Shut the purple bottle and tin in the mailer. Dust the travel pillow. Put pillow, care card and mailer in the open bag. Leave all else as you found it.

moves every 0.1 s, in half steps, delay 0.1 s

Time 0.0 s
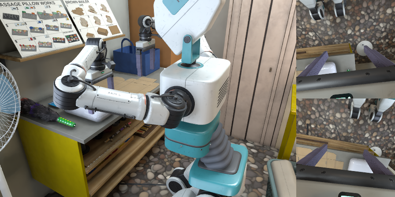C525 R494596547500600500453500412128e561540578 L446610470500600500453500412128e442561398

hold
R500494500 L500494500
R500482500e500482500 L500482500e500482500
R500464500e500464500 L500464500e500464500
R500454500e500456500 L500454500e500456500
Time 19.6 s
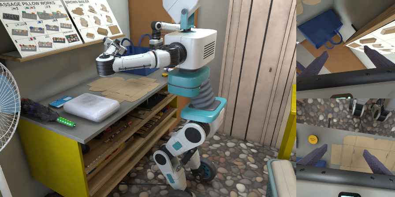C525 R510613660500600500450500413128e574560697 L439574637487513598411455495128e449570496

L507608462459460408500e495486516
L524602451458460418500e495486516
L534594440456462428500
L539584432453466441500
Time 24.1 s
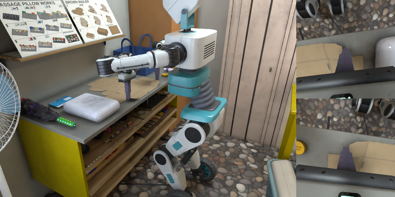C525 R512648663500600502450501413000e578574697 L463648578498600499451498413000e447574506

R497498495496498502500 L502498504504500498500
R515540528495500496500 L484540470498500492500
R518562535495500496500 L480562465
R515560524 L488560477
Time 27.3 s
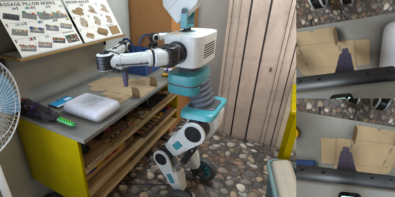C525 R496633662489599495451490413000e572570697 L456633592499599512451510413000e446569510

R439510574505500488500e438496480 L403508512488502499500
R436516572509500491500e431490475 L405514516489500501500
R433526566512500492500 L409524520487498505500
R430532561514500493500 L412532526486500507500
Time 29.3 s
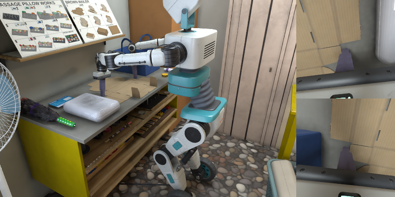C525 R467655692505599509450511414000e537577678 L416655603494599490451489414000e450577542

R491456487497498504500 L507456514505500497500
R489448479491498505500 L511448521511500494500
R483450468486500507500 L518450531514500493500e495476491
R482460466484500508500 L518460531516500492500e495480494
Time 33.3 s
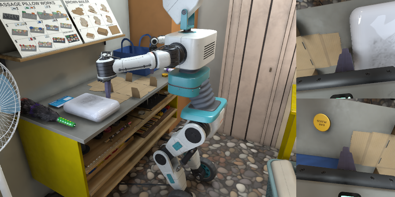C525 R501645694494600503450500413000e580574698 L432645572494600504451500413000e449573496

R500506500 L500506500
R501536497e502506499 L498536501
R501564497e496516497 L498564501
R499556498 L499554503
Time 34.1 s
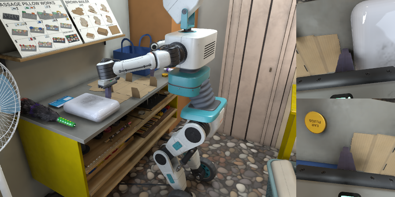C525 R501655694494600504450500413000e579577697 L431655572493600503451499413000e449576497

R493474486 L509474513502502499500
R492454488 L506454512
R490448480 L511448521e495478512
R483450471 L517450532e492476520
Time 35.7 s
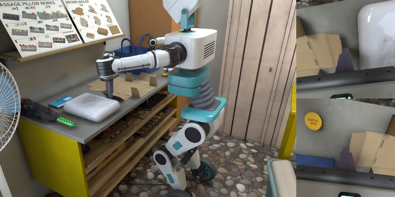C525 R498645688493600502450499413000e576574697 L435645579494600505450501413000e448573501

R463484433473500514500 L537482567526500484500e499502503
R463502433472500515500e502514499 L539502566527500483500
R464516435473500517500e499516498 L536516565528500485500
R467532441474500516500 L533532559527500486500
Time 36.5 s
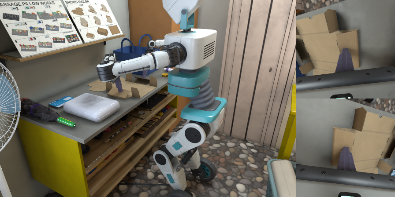C525 R485645666476593472453464419000e575579696 L448645600512593535454536419000e448579502

R529426521525492487510 L508428494476508515510
R525452518522482491508 L513456507481518515500
R520482517513470495511 L510490515491530509517
R517498516508464498500 L508508520497536506500e496494531
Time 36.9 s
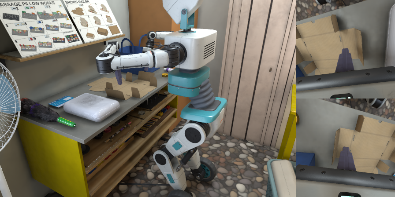C525 R491631670484597484458479412000e574572697 L448631599505597522445521419006e446571509

R515500515507464501517 L509510522498536505507
R516502514507464501500 L509510522501536506500
R515502512506464499518 L508512520501536506508
R514502513504464500500 L507512521498536505500
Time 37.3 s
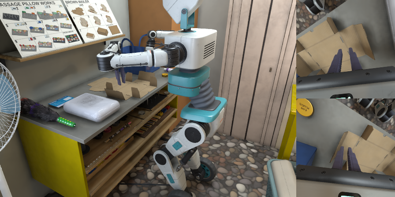C525 R494631674488598486484485403017e576571697 L451633604506598519424517437024e446571516

R515502515505464502505 L509512522498536505508
R516502514507464501500 L511512521499536507500
R515502512506464499505e505490502 L508512520501536506508
R516502514506464499500 L507512521500536504500
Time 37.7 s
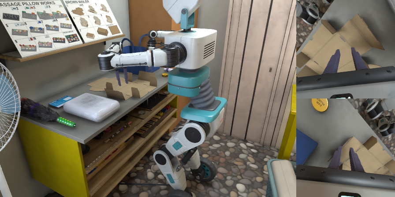C525 R498631677491599488511489401027e577571698 L453636608507598516409513461040e446572522

R515500515507464501506 L509510522500536504507e502500530
R515500515507464501500 L509510522499536507500e502496526
R515502515506464499505 L509512522501536506508e503498532
R515504515504464500500 L509512522500534504500
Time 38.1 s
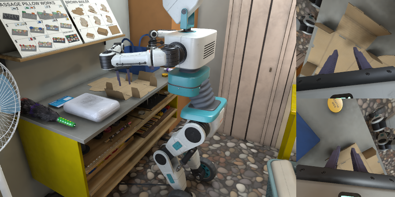C525 R501631680494599491538494408038e579570698 L455638613507599514401509488055e446572528

R512504514505464502504 L509510522500534504508
R508518512505464502500 L508512520499536507500
R501534511503464501505 L507512521499536507507
R496546509503464501500 L507512521498536505500
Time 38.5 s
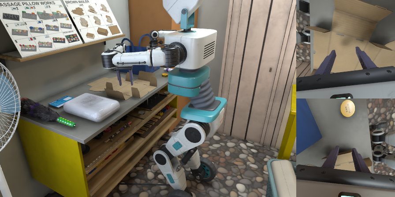C525 R504633683496600494562498422047e580570698 L457641618507599512401505515071e448573535

R493552508501464502504 L509512522500536504508
R491556509502464504500 L509510522501536506500
R491552509502466504500 L506510520501532506500
R496532505501478502500 L505506513499520503500
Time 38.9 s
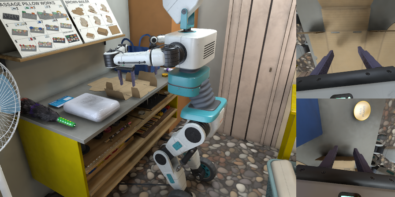C525 R502644685497600494582499442056e579574698 L458644623506599510409501542086e449574541

hold
hold
hold
hold
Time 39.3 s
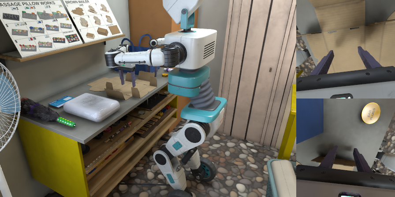C525 R502648685497600494587500450056e579576697 L459644624505599509413500550086e450574544

R494524488 L497534499
R487544475500502500500 L497566499500502500500
R479536464 L497562499e505524504
R476514458 L500538500
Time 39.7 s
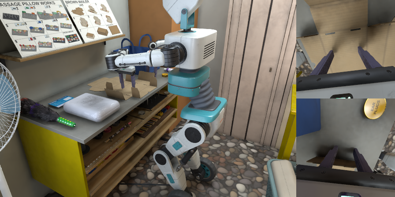C525 R500654682497600494586500450056e577578697 L459653624506599508414501550086e451578544

R477502460 L500518500
R482500469
R488492481498500501500 L502518499500500500500
R490482485495500503500
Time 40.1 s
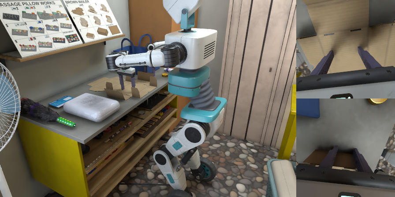C525 R496655675497600495586500450055e571580695 L458654624505600509414500551086e451579544

R489472483488500506500e509486504
R487464480483500511500
R482460473480500513500
R479460468477500512500
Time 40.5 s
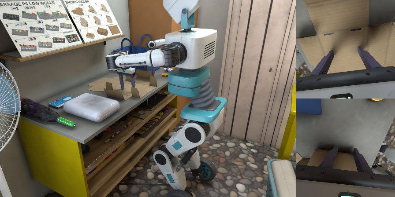C525 R495648673492599487586500450056e573577696 L458654624505600508414500551086e451579544

R475466461479500511500
R473472457480500510500
R471482452484500508500
R471492452490500507500
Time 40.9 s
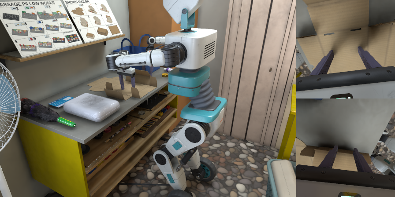C525 R490640665485595474586500450056e574577697 L458654624505600509414500551086e451579544

R472502454496500505500
R474506459
R481496472
R494486492
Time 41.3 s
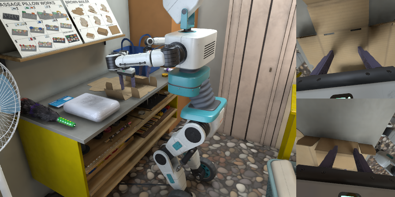C525 R485640656483594471586500450056e569579695 L458654624505600509414500551086e451579544

R508472516502500499500
R517458532507500496500
R510438524513500491500e488456502
R498426501517500489500 L503510501
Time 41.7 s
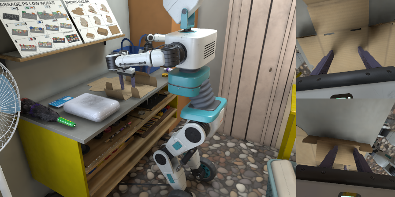C525 R487632660485596475586500450056e570576696 L458654624505600508414500551086e451579544

R479446468519500488500 L503472501
R465476441517500489504 L502428499e493458490
R459498429516500492500 L501398497
R454512429514500493523 L505400488
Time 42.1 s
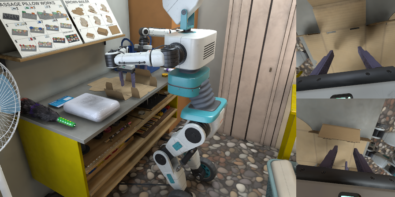C525 R482623651493599487586500450056e556567692 L458644624505599509414500550086e450575543

R450532438512500494500 L520430460504500503500
R444546448511500494540 L533462429505498504500
R442552453509500495525 L542484411507498505500
R446550461509500495500 L545496409507500505500
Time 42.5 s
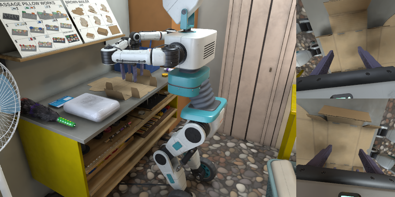C525 R470630638499600497586499450099e538567680 L464631613502599512413496550086e447568534

R466532477506500499500 L546502406505500504500e496498410
L542502413505498504500e501492420
R498500501 L529500447e503494449
Le501504484
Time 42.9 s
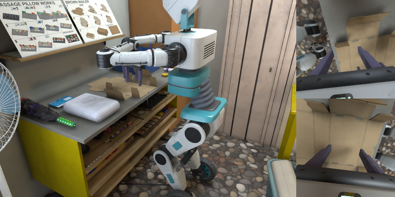C525 R464636634500600500586500450099e529569671 L473630594497598518413489549086e446567514

hold
hold
R499538503 L500524500501500502500
R499576503 L497546499
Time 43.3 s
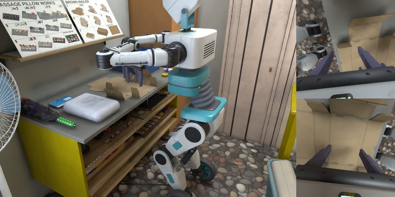C525 R464636634500600500586500450099e529569671 L473631594498598518413489549086e446568512

R498588501 L496554500501500502500
R498574501 L496550502502500504500
R499558503 L500550500
R500542500 L498548501501500502500
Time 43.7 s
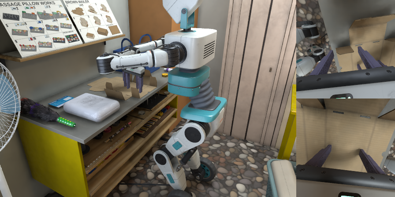C525 R464654635500600500586500450099e529578670 L472642594496598518413487548086e446573512

R500524500e500504500 L489528506
R500526500 L480506510e498498501
L479488511e497486504
L483478511e497484504
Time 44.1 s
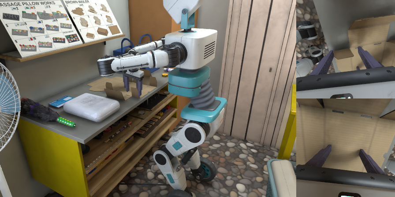C525 R464655635500600500586500450099e529579670 L470647595495598519414487548086e447576512

L474468516501498502500
R500526500 L463462519
L456466523
R504526498500498500500 L453474527
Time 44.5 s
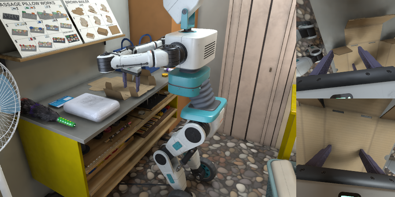C525 R463655635500600500586500449099e529579670 L466640597496598518413487548087e446572513

L449484529
L446490530
L447500528501500502500
L450510526500500500500
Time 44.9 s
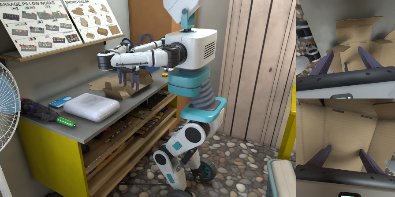C525 R463655635500600500586500449099e529579670 L457635603497598518413488548087e446570516

L454520524500500500500
L461526520500500500500
L476528510498500501500
R504518498 L492528502498500501500
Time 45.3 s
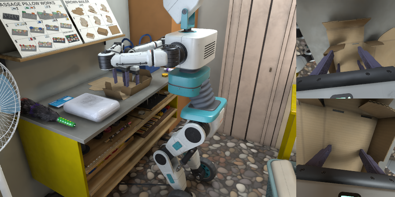C525 R463655635500600500586500449099e529579670 L449636608499599517413491548086e446571521

R504480498 L501526497
R505434497500498500473
R504396498
R511394494500500500461
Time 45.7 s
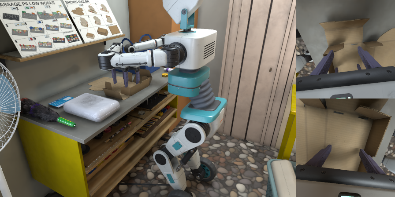C525 R464645634500600500586500450096e529576671 L448637608500599517413491548085e446571522

R538426478e514458518 L504524495e500506496
R566462461499500498489 Le500500496
R575502459
R565534464500500500491
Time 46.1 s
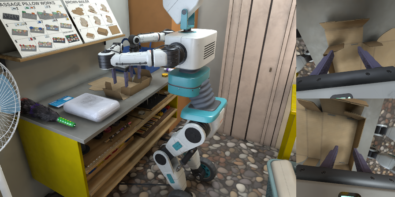C525 R474632629499600500586501450052e532567675 L448637608500599517413491548085e446571522

R539566480
R512582494499500498481
R499578498
R497562499
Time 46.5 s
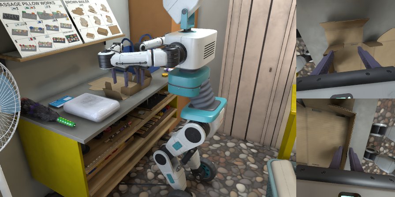C525 R481646625500600500586500450024e535574677 L448637608499599517413491548085e446570522

R500534500
hold
hold
R498500501500500500476
hold
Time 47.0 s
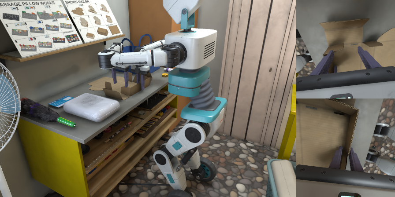C525 R481652625500600500586500450024e535578677 L448637608499599517413491548085e446570522

hold
hold
L500510500500500500500
L484478508499500498500
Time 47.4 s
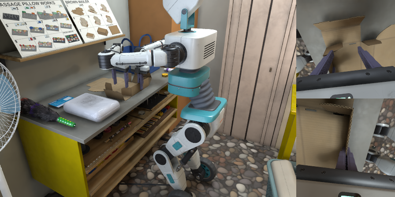C525 R481652625500600500587500450003e535578677 L448638608500599516413492549086e446571522

L463448519498502496500
L439454534496502493500
R502502499499500498500 L422486545495502491500
L420504546495502494500
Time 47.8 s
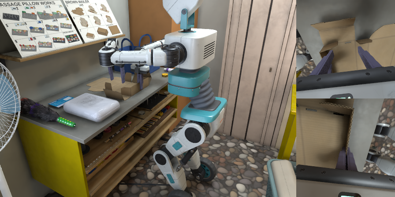C525 R481652625499600500587501450003e535578677 L441630612504599514413497550086e446568528

L427506542495500494500
L442504532497500495500
L471504517
hold
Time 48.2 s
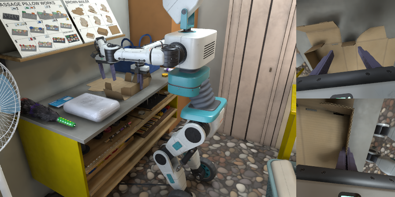C525 R481652625499600500587501450003e535578677 L425631621511599510414504550086e451568547

hold
hold
hold
L499524498
